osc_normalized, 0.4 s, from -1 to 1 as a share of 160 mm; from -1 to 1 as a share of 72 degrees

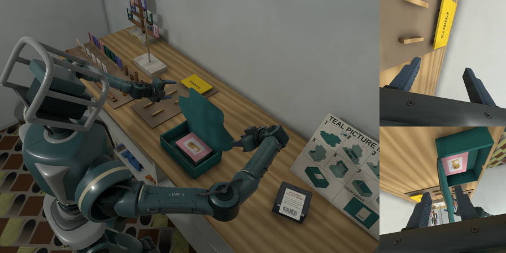R 566 -245 1073, 0 69 -73, -100 1 1, 40. L 609 256 984, 90 0 -43, 43 0 90, 73. Base. Camera -51 -691 1941, 43 53 -73, 77 -64 0

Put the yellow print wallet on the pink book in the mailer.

[0.000, 0.000, 0.000, 0.000, 0.000, 0.000, 0.27, 0.554, 0.259, -0.126, -0.001, -0.150, 0.001, -0.32, 0.000, 0.000, 0.000]
